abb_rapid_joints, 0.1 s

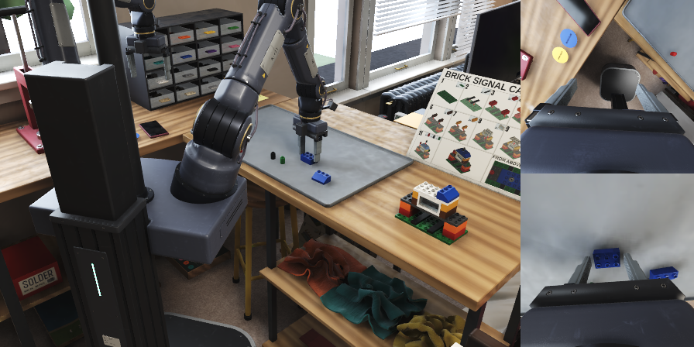R joints -1 43 -26 99 -4 34 23, 467 -325 31, 0 -1 -100, -60 -80 0, 60. L joints -20 17 -9 98 -18 71 19, 433 186 268, 0 0 -100, 0 -100 0, 110. Torso joints 528. Base. Camera -863 -585 700, 84 27 -48, 29 -96 -3
T_ROB_R: MoveAbsJ [-1.5,43.3,-25.7,98.9,-3.7,34.5,22.7], vmax, fine, tool0;
T_ROB_R: g_MoveTo 60.3;
T_ROB_L: MoveAbsJ [-20.2,16.8,-8.6,97.6,-18.2,71.0,18.6], vmax, fine, tool0;
T_ROB_L: g_MoveTo 110.0;
Set_torso [527.8];
Set_base [0.0,0.0,0.0];

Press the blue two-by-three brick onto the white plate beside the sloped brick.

T_ROB_R: MoveAbsJ [-0.8,44.5,-25.4,98.9,-3.5,33.2,22.5], vmax, fine, tool0;
